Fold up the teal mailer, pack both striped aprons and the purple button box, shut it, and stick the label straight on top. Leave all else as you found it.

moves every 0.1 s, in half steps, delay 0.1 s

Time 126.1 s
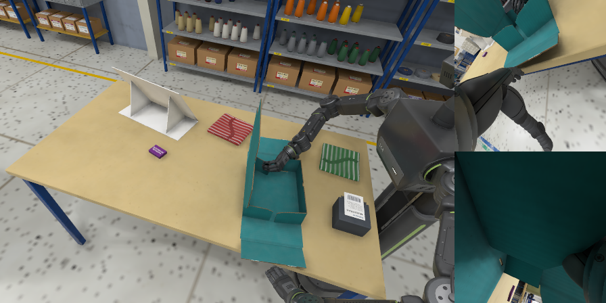C547 R560719432416551515482500402000t508532603i516544606m503542605r490542601l476540592e648680503 L562728307500600500531500405081t512526593i517395594m503395596r489395593l475398574e631649279

L512494587502500500500i500513508m500513507r500512507l501511509
Rl499500500 L511486580510500502500t500496502i500513507m501512505r500512505l500511508
L509476570519500506500t500496502i500512504m501511503r500512503l500510507
L506462557529500508500t500495503i500512502m500510501r500510501l500509505
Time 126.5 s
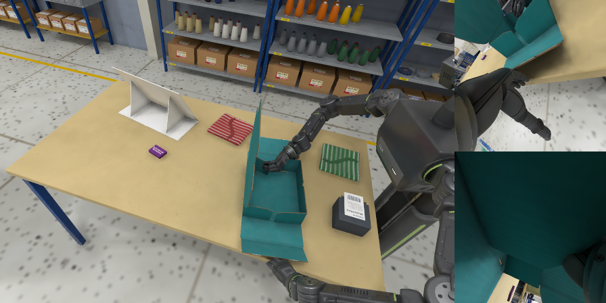C547 R560719432416551515482500402000t508532603i516544606m503542605r490542601l475541592e648681503 L563727319499600502531502405081t512518599i517411604m503412605r489411602l476411585e630648278

L506454548534502512500t500493503i500506500m500506500l501507504
Rt508522491l502498500 L505446544536504512500t500493503i500504500m500505500r500505500l500506503
L502444546537506510500t500489502i500503500m500504500r500505500l500501501
L502442548537506510500t500490502l500502501
